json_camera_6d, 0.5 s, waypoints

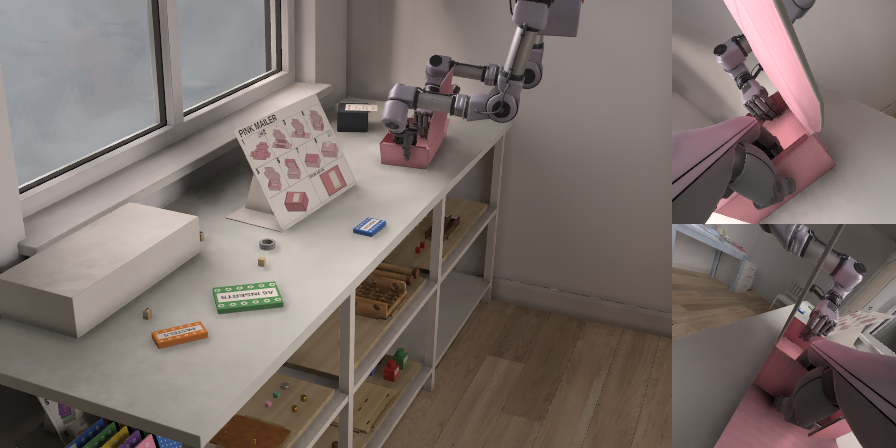R 323 -303 3094, -2 96 27, -33 25 -91, 0, tips 15 43 122, 21 56 125, 5 56 124, -11 55 121, -30 55 109. L 233 -222 2895, 4 82 58, -34 56 -76, 4, tips 14 -36 124, 21 -55 123, 5 -55 124, -12 -44 56, -28 -40 51. Base. Camera 1793, 1 -91 -41
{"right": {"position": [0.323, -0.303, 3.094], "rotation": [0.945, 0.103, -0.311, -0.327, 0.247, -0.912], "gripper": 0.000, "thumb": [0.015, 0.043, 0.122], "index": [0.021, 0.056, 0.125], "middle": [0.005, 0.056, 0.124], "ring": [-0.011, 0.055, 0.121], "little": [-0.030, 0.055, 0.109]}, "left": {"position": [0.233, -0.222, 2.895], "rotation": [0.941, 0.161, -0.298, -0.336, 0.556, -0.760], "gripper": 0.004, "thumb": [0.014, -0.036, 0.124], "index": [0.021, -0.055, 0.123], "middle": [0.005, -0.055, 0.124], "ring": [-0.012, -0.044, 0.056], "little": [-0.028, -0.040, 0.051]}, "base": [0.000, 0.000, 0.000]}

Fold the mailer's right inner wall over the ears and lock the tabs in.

{"right": {"position": [0.323, -0.300, 3.095], "rotation": [0.945, 0.056, -0.321, -0.325, 0.249, -0.912], "gripper": 0.000, "thumb": [0.017, 0.059, 0.115], "index": [0.020, 0.044, 0.120], "middle": [0.005, 0.052, 0.122], "ring": [-0.012, 0.052, 0.120], "little": [-0.030, 0.054, 0.109]}, "left": {"position": [0.237, -0.217, 2.898], "rotation": [0.943, 0.142, -0.302, -0.328, 0.563, -0.758], "gripper": 0.000, "thumb": [0.019, -0.060, 0.114], "index": [0.020, -0.050, 0.121], "middle": [0.005, -0.048, 0.120], "ring": [-0.012, -0.043, 0.056], "little": [-0.027, -0.040, 0.051]}, "base": [0.000, 0.000, 0.000]}
